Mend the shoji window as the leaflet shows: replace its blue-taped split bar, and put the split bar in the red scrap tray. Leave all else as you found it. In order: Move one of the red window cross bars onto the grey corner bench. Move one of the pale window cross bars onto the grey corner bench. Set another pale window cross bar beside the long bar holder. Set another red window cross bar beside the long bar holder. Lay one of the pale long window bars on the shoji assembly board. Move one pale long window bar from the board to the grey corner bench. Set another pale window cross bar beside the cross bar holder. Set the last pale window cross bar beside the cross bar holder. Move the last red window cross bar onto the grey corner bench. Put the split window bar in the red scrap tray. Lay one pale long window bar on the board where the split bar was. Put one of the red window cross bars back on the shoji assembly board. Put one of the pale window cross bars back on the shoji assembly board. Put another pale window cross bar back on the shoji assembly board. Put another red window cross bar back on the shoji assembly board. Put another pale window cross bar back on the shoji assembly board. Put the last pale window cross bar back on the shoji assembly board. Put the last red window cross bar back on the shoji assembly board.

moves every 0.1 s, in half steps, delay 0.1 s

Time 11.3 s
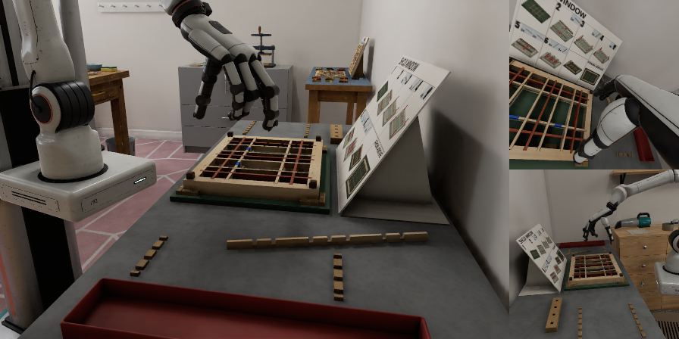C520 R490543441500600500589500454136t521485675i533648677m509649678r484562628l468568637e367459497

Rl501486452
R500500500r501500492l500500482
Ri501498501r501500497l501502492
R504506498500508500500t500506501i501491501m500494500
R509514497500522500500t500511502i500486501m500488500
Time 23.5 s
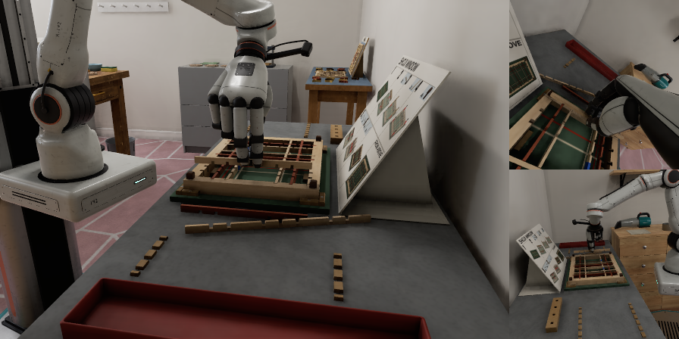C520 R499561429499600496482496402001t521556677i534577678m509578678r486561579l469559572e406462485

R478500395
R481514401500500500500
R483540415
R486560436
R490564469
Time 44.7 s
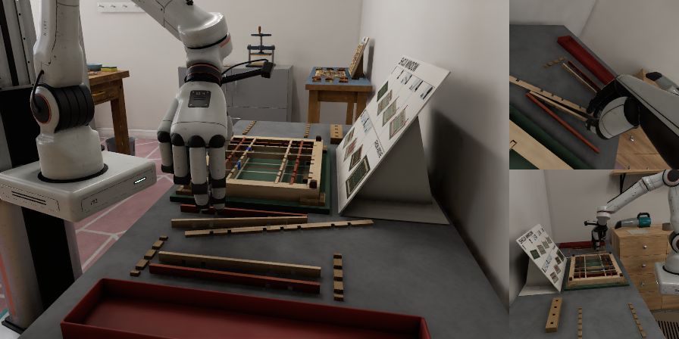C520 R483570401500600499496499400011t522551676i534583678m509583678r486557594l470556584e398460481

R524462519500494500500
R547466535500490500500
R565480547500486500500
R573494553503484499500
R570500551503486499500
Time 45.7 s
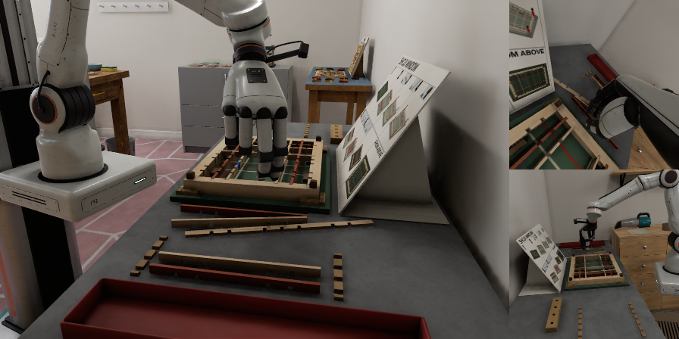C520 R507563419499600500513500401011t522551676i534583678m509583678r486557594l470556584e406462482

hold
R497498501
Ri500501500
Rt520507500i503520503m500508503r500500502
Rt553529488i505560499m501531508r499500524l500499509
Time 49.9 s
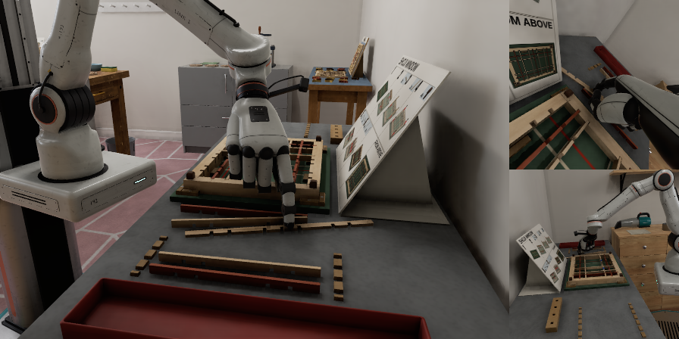C520 R507580419500600499513499401000t546611634i541656672m508557591r486554583l469553577e412464480

R502500494
R505502486
R506502480
R508500478503500499500i501500500
R509500477
R509498477
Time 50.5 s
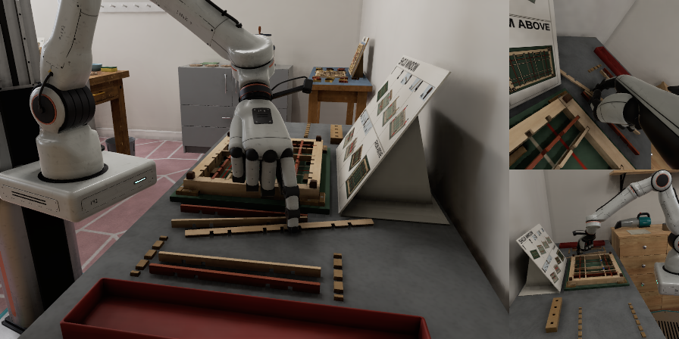C520 R509580415500600500513500401000t546611634i541656673m508557591r486554583l469553577e414465478

R509498477
R509496477
R508498478i499500500
R508498478
R508498478
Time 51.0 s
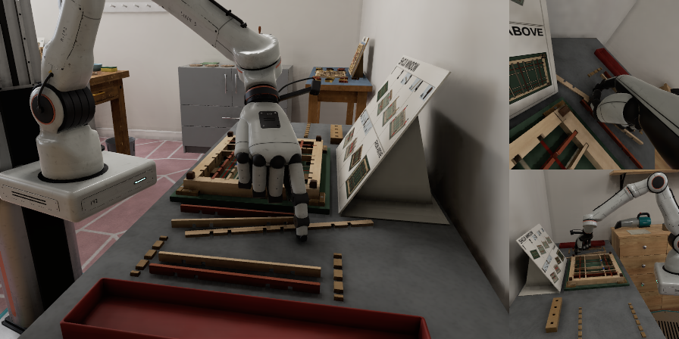C520 R512580409500600501513501401000t546611634i541656673m508557591r486554583l469553577e417467475

R508498478
R506496480
R505496486
R503490492
R498480499
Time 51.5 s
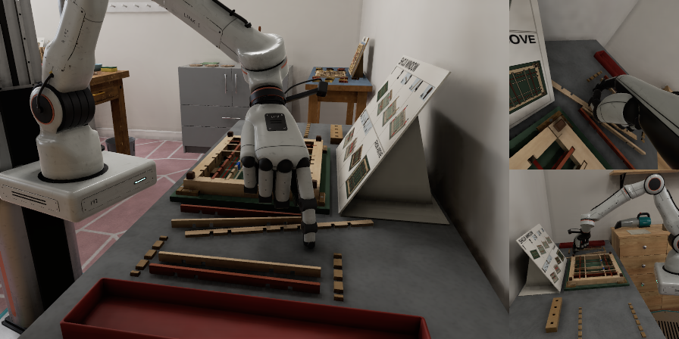C520 R514580403500600501513500401000t546611634i541656673m508557591r486554583l469553577e420469473

R497456501
R499434502
R500420500
R497424501
R497452501
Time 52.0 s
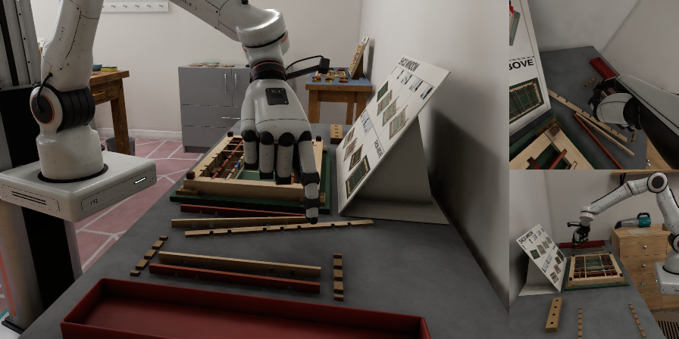C520 R515567403501600500513500401000t546611634i540656673m508557591r486554583l469553577e416467474

hold
hold
hold
hold
hold
R498500513502492501500
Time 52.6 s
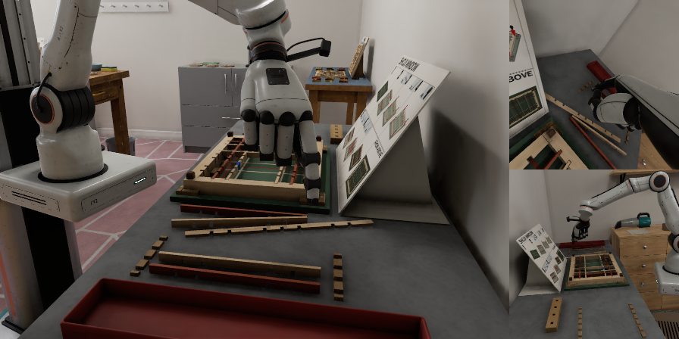C520 R515561403500600500513500401000t546611634i540656673m508557590r486554583l469553577e414466475

R496502527506482502500
R495502535509474504500
R494504533511472505500
R496504531512470504500
R495504528512470504500
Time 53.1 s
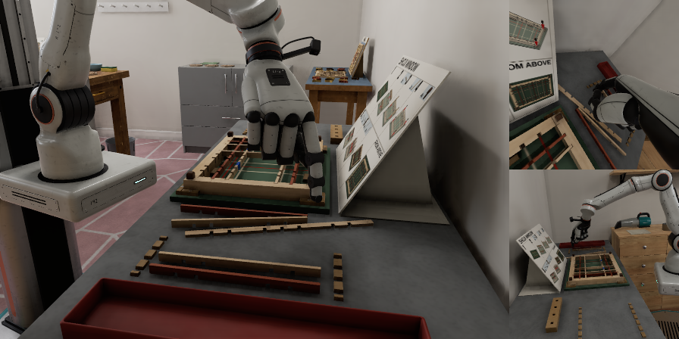C520 R514563411496600507532508406000t546611634i540656673m508557590r486554583l469553577e410464477

R496510527512470504500
R496518524512470504500
R496532519512470504500
R497542515510476502500
R497542508506486502500
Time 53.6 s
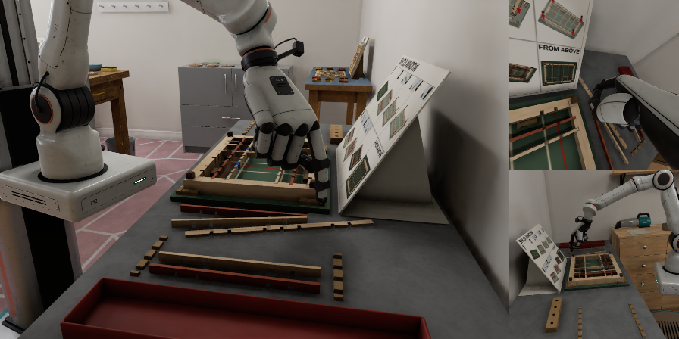C520 R513567417489598514555517418000t546611634i540656673m508557590r486554583l469553577e410464476

R496534502
R497522501
R497518501
R497510501
hold
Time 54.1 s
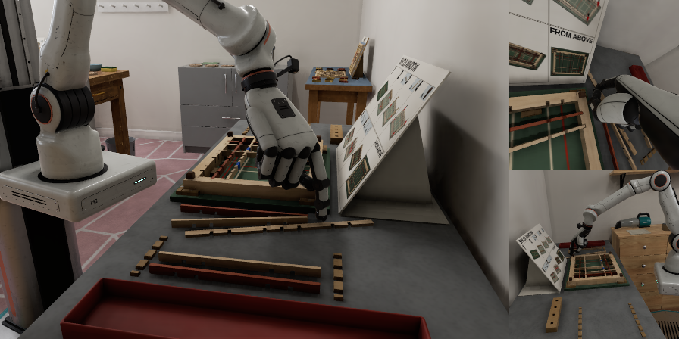C520 R513576419487598516560520422000t546611634i540656673m508557590r486554583l469553577e412465474

R498498492
R500498483
R502498477
R503498475
R502498472
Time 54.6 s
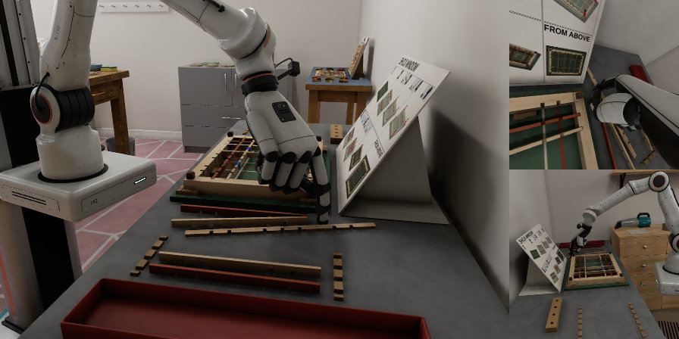C520 R513576415488598516560520422000t546611634i540656673m508557590r486554583l469553577e413466473

R501498474
R501498474
R501498474
R500498478
R500498483
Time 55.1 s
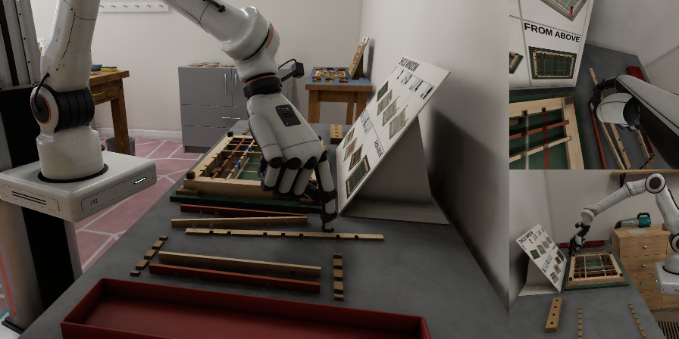C520 R515576408488598516560520422000t546611634i541656673m508557590r486554583l469553577e416468469

R498498492500500500500
R499498497
hold
hold
R489498512498508499500
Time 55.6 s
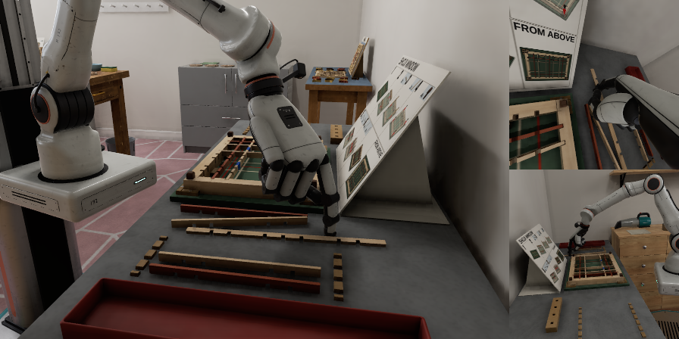C520 R515576406488598516560520422000t546611634i540656673m508557590r486554583l469553577e416469468

R480500525497516498500
R477502533495524497500
R477504530492530497500
R479504527491534499500
R481504524491534499500
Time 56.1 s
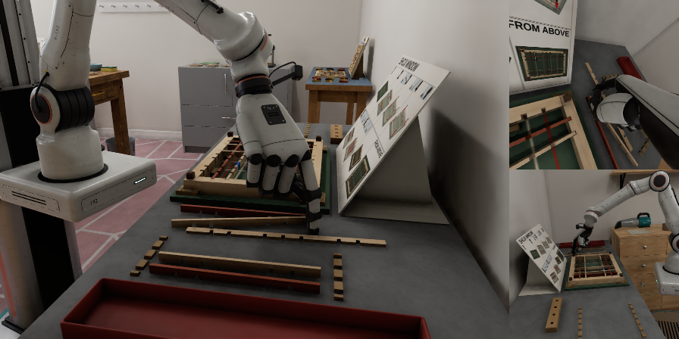C520 R510577412494599513540514410000t546611634i540656673m508557590r486554583l469553577e412465474

R482506522494534498500
R482506522494534498500
R480504518493532500500
R475504515493528500500
R475502505496516499500
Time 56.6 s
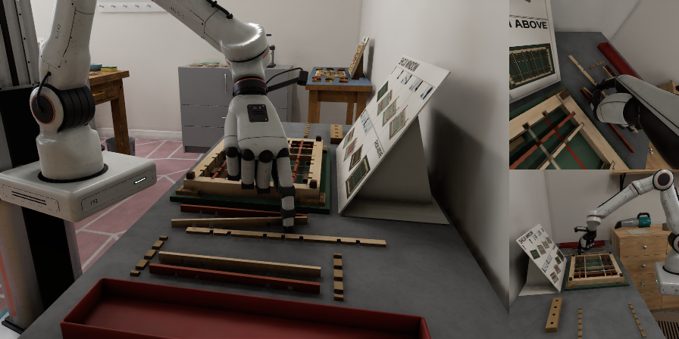C520 R505579417500600508511507401000t546611634i540656673m508557590r486554583l469553577e411464478

R476502493497506501500
R482500480
R489498473
R495498472502500501500
R495498472
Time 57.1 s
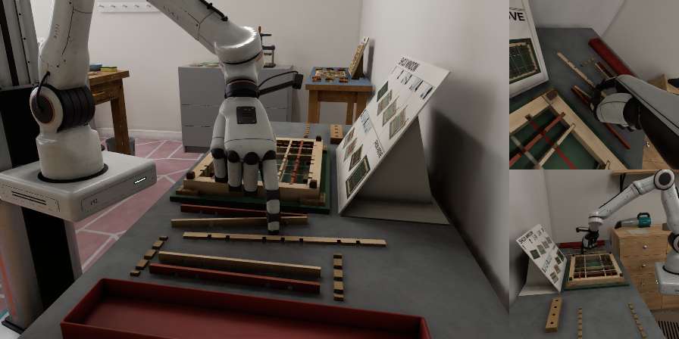C520 R501579413500600507509507401000t546611634i540656673m508557590r486554583l469553577e409464478

R495498472
R494498477
R496490488
R498476496
R498454499
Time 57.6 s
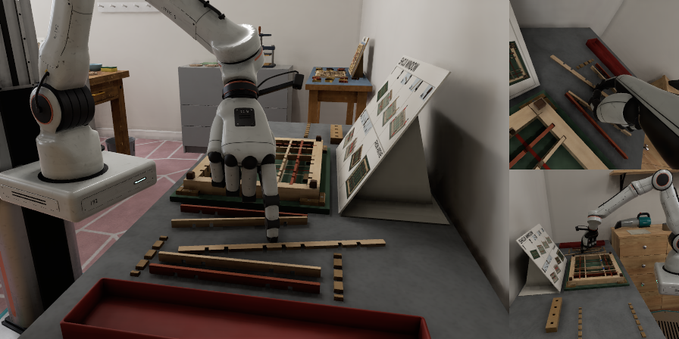C520 R501578408500600507509507401000t546611634i540656673m508557590r486554583l469553577e410464476

R503442492
R511444459497500501500
R521458424494500501500
R527474409493500500500
R525484411491500499500
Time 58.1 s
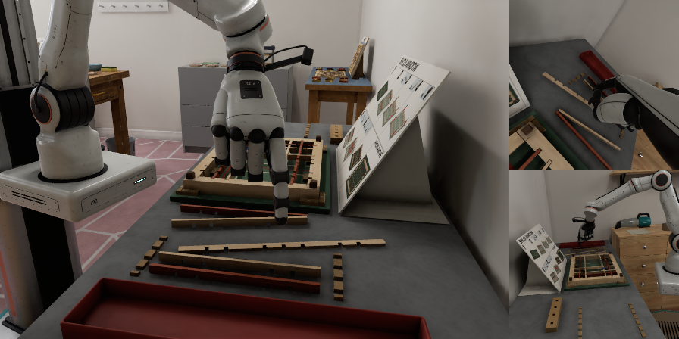C520 R505565396499600504509504400000t546611634i540656673m508557590r486554583l469553577e410465474

R520490429492500497500
R513494453494500498500
R505496479
R500498493
hold
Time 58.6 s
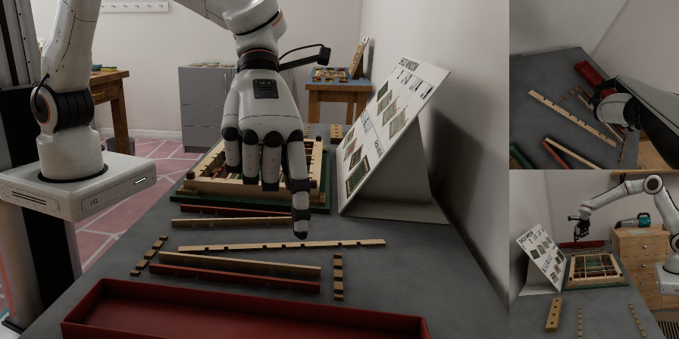C520 R509563382500600500509500400000t546611634i540656673m508557590r486554583l469553577e417469467

hold
hold
Rt500491511i497499501m500500501
Rt496461534i491497502m500501505r500500502l500501501
Rt488424543i489494503m501501508r500501505l501501502
Rt481401530i489494503m501503511r500503509l501501504
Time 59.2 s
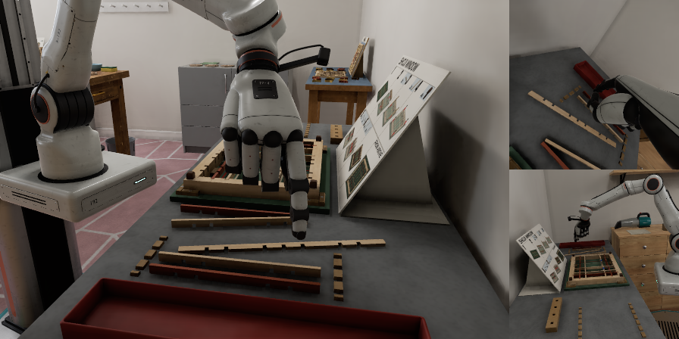C520 R509564382500600500509500400000t545587659i534654674m508557594r486554584l469553578e417469467

Rt481415508i490496501m501504510r500502507
Rt486449496l500501505
Rt493477495i496499500m500502503r500501502
Rr500501502l501501502
Rl501501501
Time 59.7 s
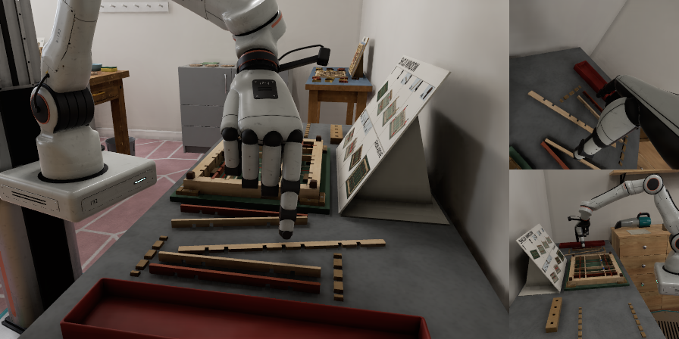C520 R509564382500600500509500400098t522486676i522649676m509562605r486556593l469555584e417469467

hold
Rt500509502i500495502
R497504501t500511501i500489502
R497506501t500512501i500488502
R497508501t500511500i500491500
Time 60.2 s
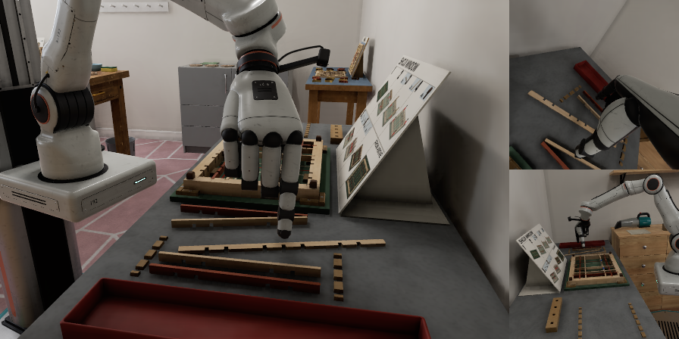C520 R509564382500600500509500400081t522496677i521634680m509562606r486557594l470555585e417469467

R497506501t500511500i500497498
R497508501t500511500
R499508502t500511500i500496499
R499508502t500511500i500490500
R497506501t500510500i500490500
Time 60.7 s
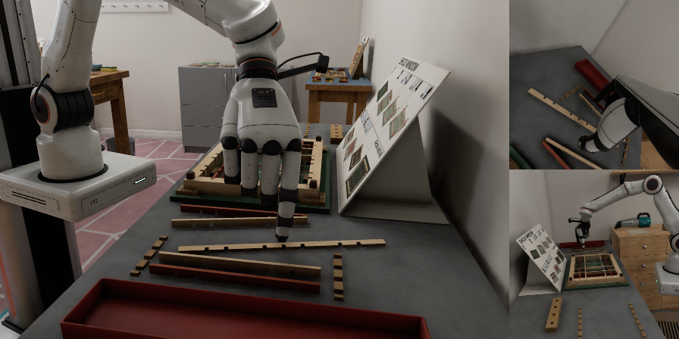C520 R509567382500600500509500400062t522511677i522628678m509562606r486557594l470555585e417469467

R497506501501502498500t500508497i500490499
R497506501t500508492i500490497
R497508501t501509485i500488490
R497508501t500507487i501487481
R497506501t500503492i502489482
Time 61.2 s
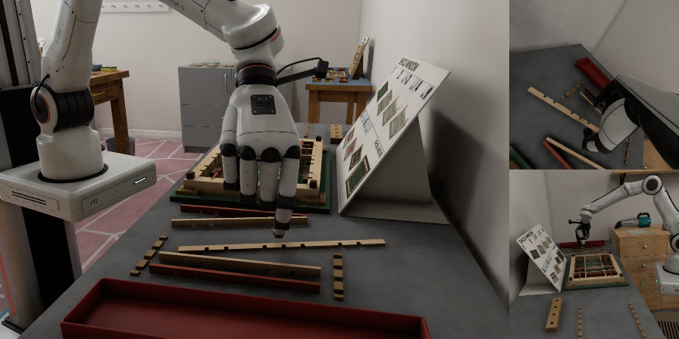C520 R508569382501600500508500400033t522528663i522605667m509562606r486557594l470555585e418470467

R497506501t501506492i502491490
R499506502t502511493i501490497
R500508500t502511495i501494499
R498508499i501495500
R497506501t500504500i500496500
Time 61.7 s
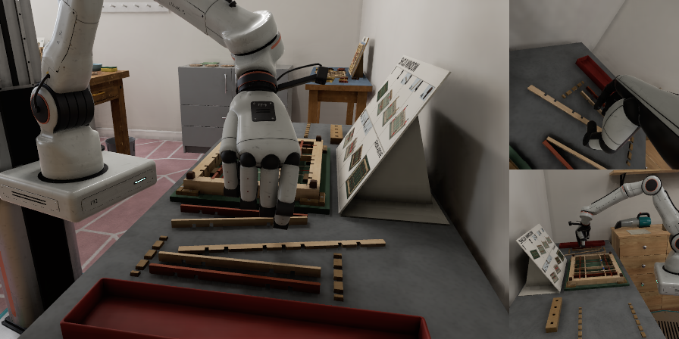C520 R508572382500600500508500400015t524540654i525593656m509562605r486557594l470555585e418470466

Rt500501500i500497500
Rt500501500
Rt500498500
Rt500501499i500496499m500500499r500500499l500500499
R497508501t501500500i500499500m499500500r499500500l501500500
R497524501t501504499i501497499m500500499r500500499l500500499
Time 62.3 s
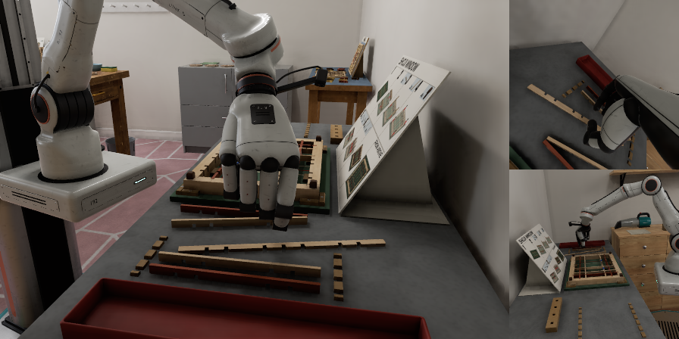C520 R508573382501600500508500400011t524542654i525588656m509562605r486557593l470555584e418470466

R499538502t500502500i500501500m500500501r500500501l500500501
R499540502498502499500
R499530502
R497512501t500500501
hold
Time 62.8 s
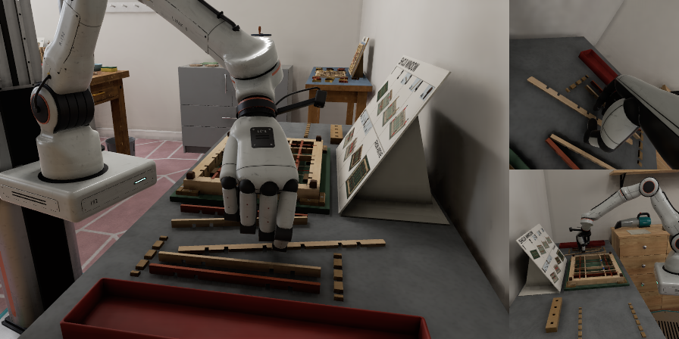C520 R508581382501600500507500400010t524544654i525589656m509562606r486557594l469555585e421472465

hold
hold
R499500502
R499506502
R497510501500498500500
R497510501
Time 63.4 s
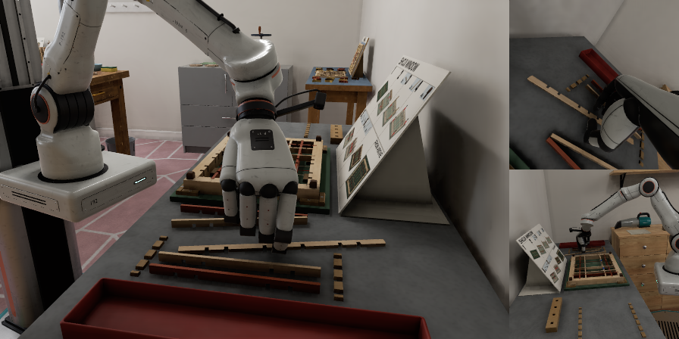C520 R508582383501600500507500400010t525544655i525589656m509562606r486557594l469555585e421472465

R497508501
R499506502
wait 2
Rt500501500
Rt500505500i500496501
hold
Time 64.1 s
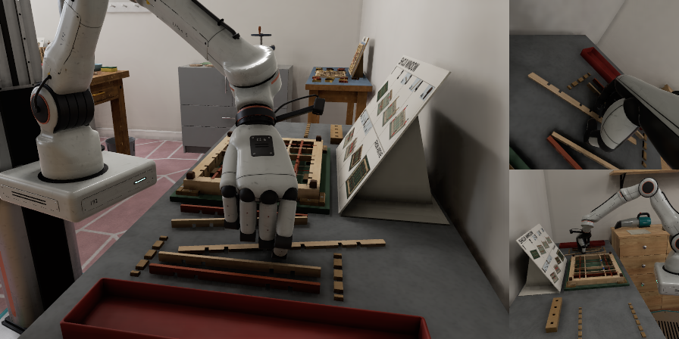C520 R508584383501600500508500400010t525544655i525589656m509562606r486557594l469555585e422472464

Rt500504500i501495500
Rt500503500i501494500
Ri501494500
Rt500503500i500494500
Rt500503500i500494500
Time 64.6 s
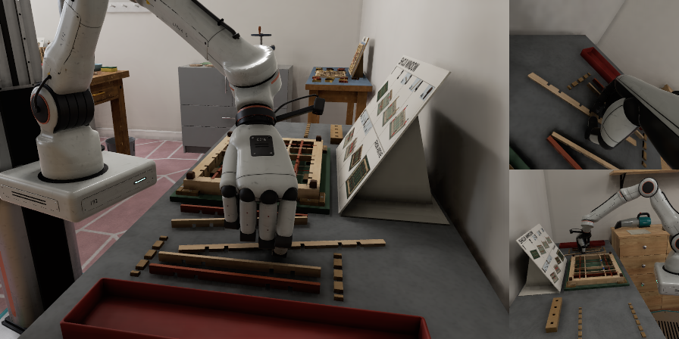C520 R508584383501600500508500400000t525550655i526581657m509562605r486557594l469555585e422472464

Rt500500499i500498499r500500499l501500499
Rt501502498i501497497m500500497r500501497l501501497
Rt501504497i501496496m500499495r500500496l501501496
Rr500500496l501501496
Rt500506498i500496499m500500495r500500496l501501496
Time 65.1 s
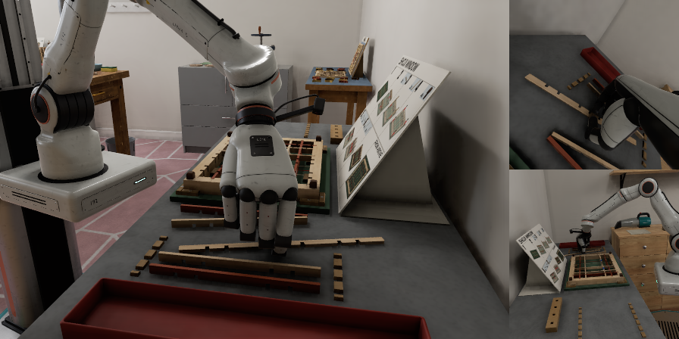C520 R508584383501600500508500400000t525550655i526579656m509561602r486557591l470556582e422472464

Rm500500495r500500496l501501497
Rr500501496l500501497
Ri501495498m500500496r500501496l500500497
Rm500500496r500501496l500501497
hold
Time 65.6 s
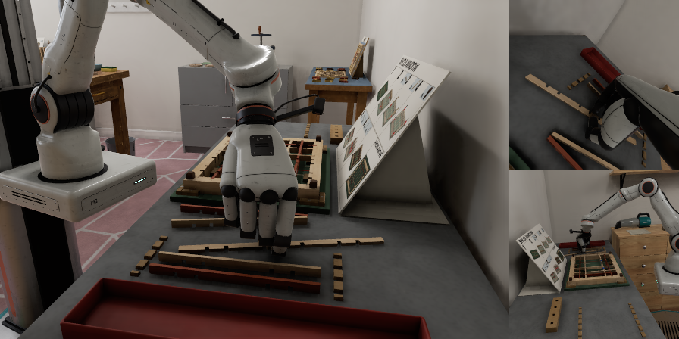C520 R508584383501600500508500400000t524550655i526580657m509561596r486558585l470558577e422472464

R498496499m500501496r499501497l500501497
R498490499
R497482501m500502498r499501498l500501498
R499478502m500502498r500502498
R499474502
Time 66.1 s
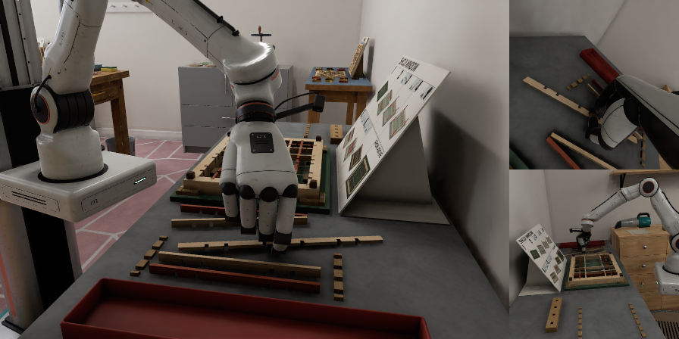C520 R508582382501600500508500400000t524550655i526579657m509562590r486559581l469559573e421472465

R497468501
R497452501
R498438499
R500452500
R499478502
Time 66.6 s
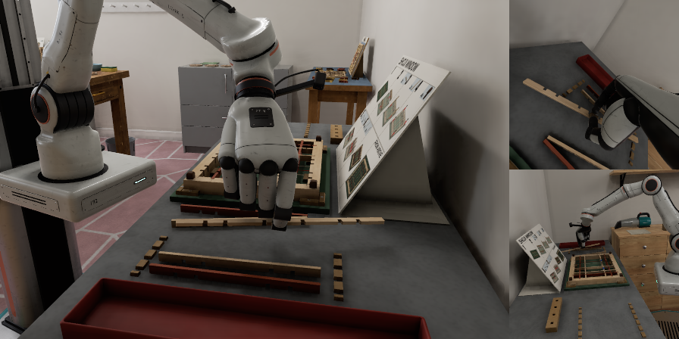C520 R508570382501600499508499400000t524550655i526579657m509564589r486560580l469559572e417469467

hold
hold
R497480501
R495462504
R484454513500488500500
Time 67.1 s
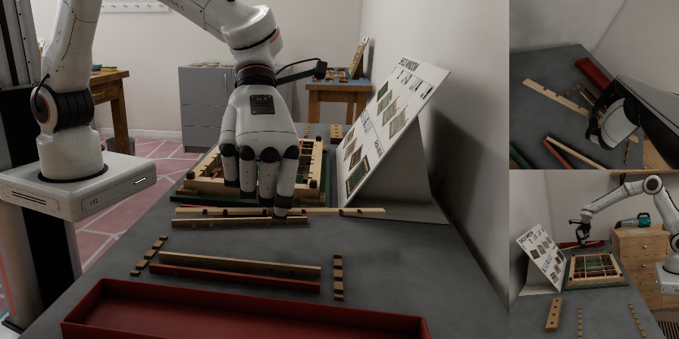C520 R508568383501600500508500400000t524550655i526579657m509564589r486560580l469559572e417469467

R472462522500476500500
R466470528501468498500
R468484529502466501500
R470494526502464501500
R471498524501464498500
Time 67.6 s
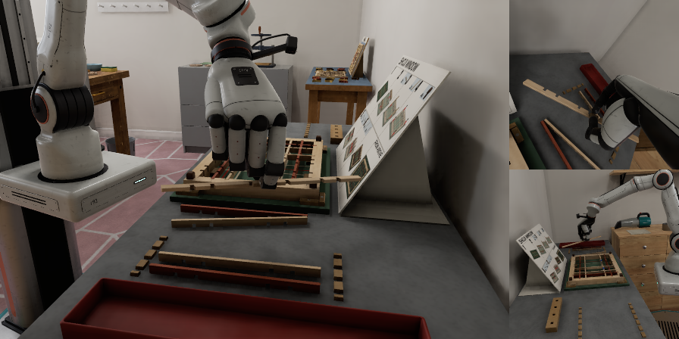C520 R501559389500600500532500405000t524550655i526579657m509564589r486560580l469559572e403462475

R471498524501462498500
R473498525500462500500
R477498526500464500500
R480498525503464499500
R483498525503464499500
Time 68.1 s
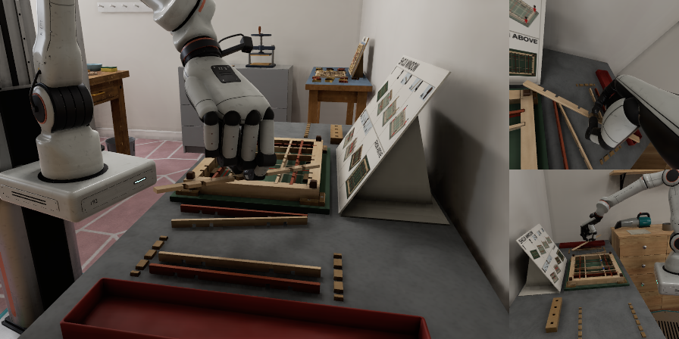C520 R495559395500600499560499420000t524550655i526579657m509564589r486560580l469559572e395460479

R485498526503462499500
R488498528503464499500
R492498526503464499500
R493500527503464499500
R496500527503462499500
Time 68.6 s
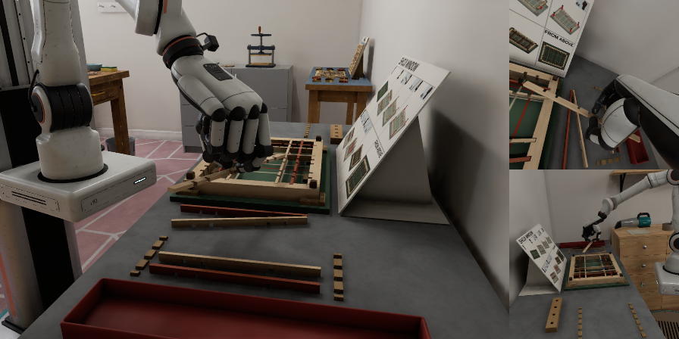C520 R492559402500600500584500446000t524550655i526579657m509564589r486560580l469559572e390459482

R498500528503462499500
R499500526503464499500
R501500527503464499500
R502498528503462499500
R503498527503462499500t502506497r499501499
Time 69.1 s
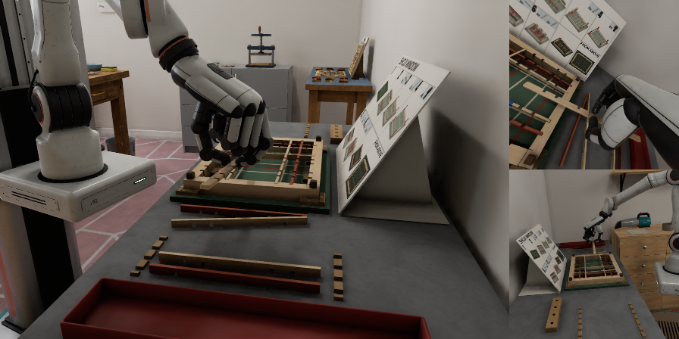C520 R491559409500600500598500478000t524550655i526579657m509564589r486560580l469559572e390459481

R503500527503462499500
R505500525503464499500
R506500526503464499500
R506498526504464501500
R506500526503462502500
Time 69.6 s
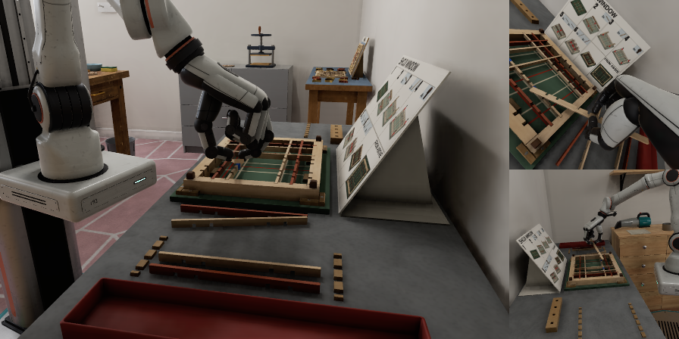C520 R493559416500600499599500513000t525550655i526579657m509564589r485561579l469560572e393460477

R507500525502462501500
R509500526503462499500
R508500527503464499500
R509500528502464501500
R511500527502464501500
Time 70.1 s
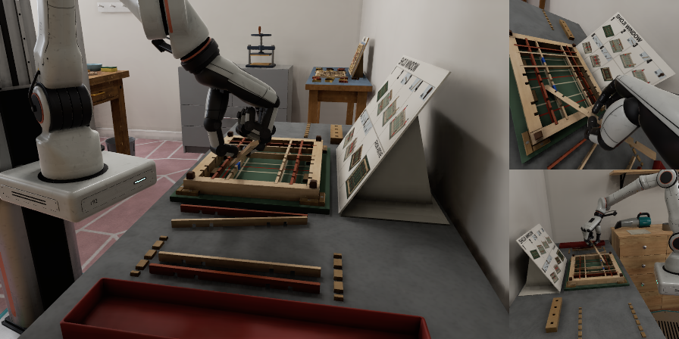C520 R495559424500600500587500549000t526550655i526579657m509564589r485561579l469560572e400462471

R511500527502462501500
R509500528502462501500
R511498530502464501500
R511500530501464503500
R513500531501464503500
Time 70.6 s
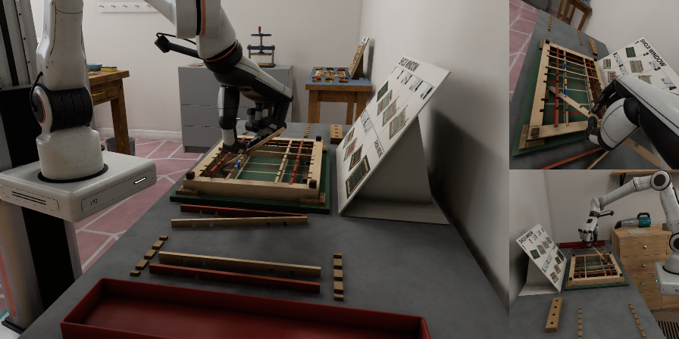C520 R498559430500600500567500574001t526549656i526579657m509564589r485561579l469560572e406465468

R513500534502462501500
R514500536502462501500t498507496i500496499
R514504539502462501500
R515510542502466501500
R514524544501472503500
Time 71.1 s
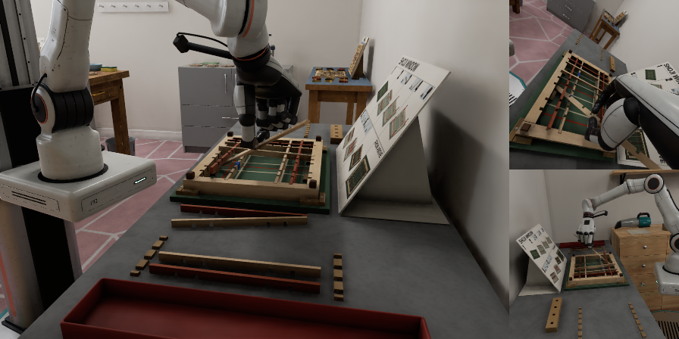C520 R504559440500600500534500594002t524548656i526579657m509564589r485561579l469560572e416469465

R510540541501480503500
R507534525i501496498
R502526508t501502500
Rt500501503i500498501m499498517r500496515l501496512
R498502499499500497500t500502502
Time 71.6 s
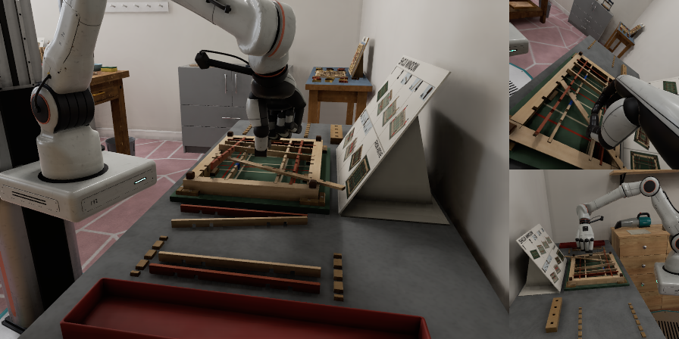C520 R506567447498600500522501597000t525556652i527574655m509564589r485561579l469560572e420471465

Rt500503502
Rt500501500i500498499
Rt500503498i501495497m500501499r500501498l501500499
R497494501500506500500t500504497i501494496m500500495r500500496l501501496
R497486501501516498500i501494497r500500496
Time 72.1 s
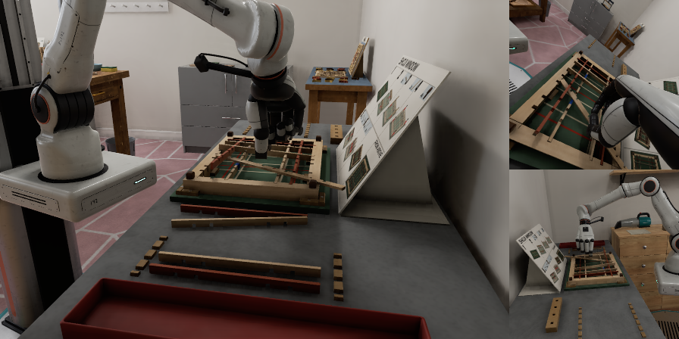C520 R506568447499600500522501597000t524557655i526575657m509561604r485557594l470556584e420471465

R498482499504524498500m500500495r500500496l501501496
R498484499504530498500m500500496r500500496l501501497
R497486501502532497500m500500496r500501496l501501497
R494486501503532495500m500500496r500501496l500501497
R492486502503532495500m500500496r500501496l500501497
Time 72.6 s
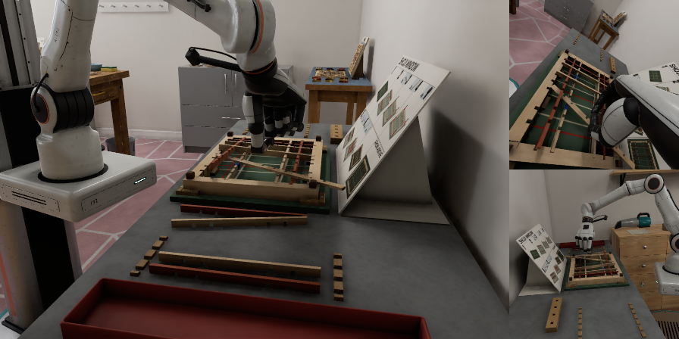C520 R506564447500600502544498590000t524557654i527574657m509562597r486557587l470557578e414468468

R491486503502530497500m500500496r500501496l500501497
R492490504502520497500m500501496r500501496l500501497
Rm500501497r500501497l500501497
R497498501m500502498r500502498
Rm500501498
